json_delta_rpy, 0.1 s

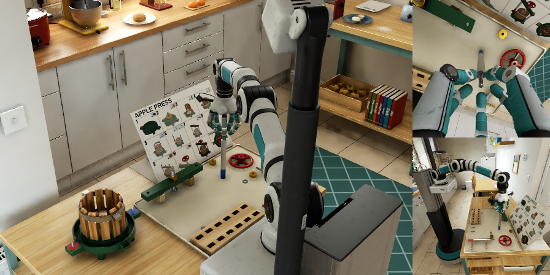R 672 -426 223, 0 0 -100, -48 -88 0, 32, tips 0 -24 147, 23 -7 147, 14 19 147, -14 19 147, -23 -7 147. Base. Camera -493 864 1251, 60 -61 -52, -72 -70 0

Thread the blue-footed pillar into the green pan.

{"arm": {"position": {"x": -0.4, "y": 0.4, "z": -16.4}}}
